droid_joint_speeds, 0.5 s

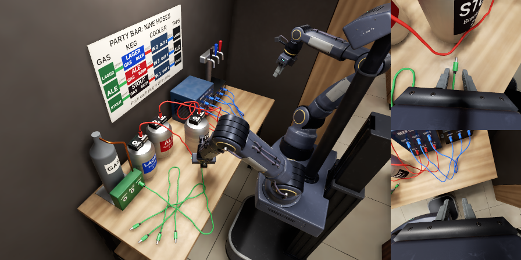R joints 44 -30 22 108 -4 78 -13, 276 -332 1163, 25 -5 -97, -21 -98 0, 31. L joints 12 37 7 118 16 11 -83, 449 137 830, 26 -42 -87, -85 -52 0, 31. Torso joints 499. Base. Camera 106 814 1759, 36 -64 -68, -86 -50 1

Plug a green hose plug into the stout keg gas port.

[0.00, 0.00, 0.00, 0.00, 0.00, 0.00, 0.00, 0.72, 0.06, 0.14, 0.05, -0.08, -0.04, -0.02, -0.07, 0.72, 0.000, 0.000, 0.000, 0.000]
